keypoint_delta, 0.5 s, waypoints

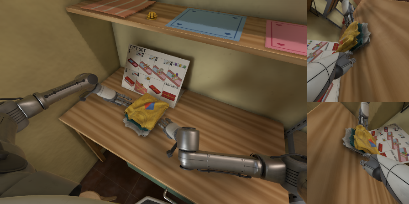R 101 671 330, 20 98 6, -49 5 87, 40, tips 30 104 101, 29 155 105, 5 166 110, -19 156 106. L -255 674 582, 1 95 30, -98 -5 18, 37, tips 30 -105 101, 29 -154 105, 4 -162 115, -19 -156 105. Base. Head 16 49. Camera 696, 0 75 66, 100 0 0

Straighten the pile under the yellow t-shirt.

R485507506502498504507499497t500500500i500500500m500500500r500500500 L508504495498495512506496510t500500500i500499500m500497495r500500501 B500500500 E500500
